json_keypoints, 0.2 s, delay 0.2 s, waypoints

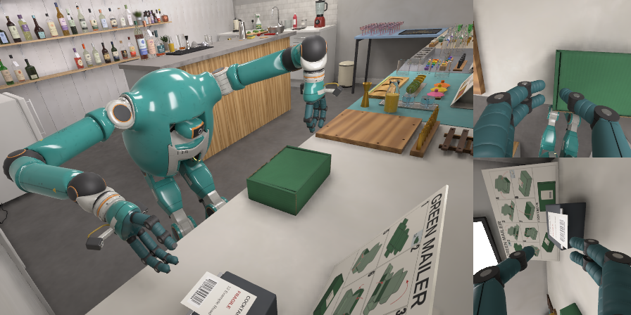R 704 -376 932, 89 28 -37, -36 -10 -93, 50, tips 0 -34 145, 12 33 146, -12 33 146. L 595 213 968, 0 7 -100, 22 -97 -7, 20, tips 0 19 145, 12 -18 146, -12 -17 146. Base. Camera 1108 -488 1326, -71 52 -47, 63 77 -11
{"right": {"points": [597.4, -410.2, 976.1, 716.0, -372.7, 964.1, 691.2, -380.0, 899.2], "thumb": [0.0, -34.0, 145.2], "index": [11.5, 32.7, 146.3], "middle": [-11.5, 33.3, 146.4]}, "left": {"points": [595.5, 205.1, 1087.8, 599.6, 193.9, 966.8, 590.9, 232.4, 969.4], "thumb": [0.0, 19.1, 145.4], "index": [11.5, -17.8, 146.4], "middle": [-11.5, -17.5, 146.3]}, "base": [0.0, 0.0, 0.000]}

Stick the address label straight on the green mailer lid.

{"right": {"points": [611.3, -407.0, 932.4, 729.1, -369.8, 926.6, 712.4, -374.4, 869.1], "thumb": [0.0, -29.5, 145.2], "index": [11.5, 28.2, 146.3], "middle": [-11.5, 28.8, 146.4]}, "left": {"points": [594.9, 204.6, 1087.5, 599.2, 192.9, 966.5, 590.1, 232.0, 969.0], "thumb": [0.0, 19.1, 145.2], "index": [11.5, -17.9, 146.3], "middle": [-11.5, -17.8, 146.4]}, "base": [-0.1, 0.0, 0.000]}
